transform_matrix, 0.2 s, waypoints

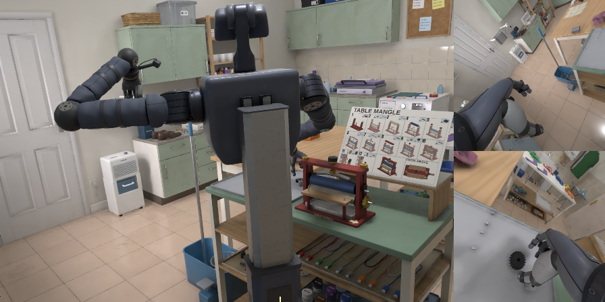R 610 -417 60, 0 0 -100, 23 -97 0, 38, tips 15 11 125, 15 83 126, 7 44 74, -10 40 66, -21 39 60. L 410 345 513, 0 1 -100, -100 0 0, 75, tips 15 -2 125, 24 -92 125, 6 -92 126, -10 -40 66, -21 -40 59. Base. Camera -1097 319 701, 95 -20 -26, -23 -97 -8
right matrix: 0.974 0.227 -0.004 0.610 0.227 -0.974 0.001 -0.417 -0.003 -0.002 -1.000 0.060; gripper: 0.038; thumb: 0.015 0.011 0.125; index: 0.015 0.083 0.126; middle: 0.007 0.044 0.074; ring: -0.010 0.040 0.066; little: -0.021 0.039 0.060
left matrix: -0.002 -1.000 0.000 0.410 -1.000 0.002 0.007 0.345 -0.007 0.000 -1.000 0.513; gripper: 0.075; thumb: 0.015 -0.002 0.125; index: 0.024 -0.092 0.125; middle: 0.006 -0.092 0.126; ring: -0.010 -0.040 0.066; little: -0.021 -0.040 0.059
base: 0.000 0.000 0.000

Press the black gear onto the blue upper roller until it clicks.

right matrix: 0.974 0.226 -0.002 0.611 0.226 -0.974 0.000 -0.417 -0.002 -0.001 -1.000 0.056; thumb: 0.015 0.010 0.125
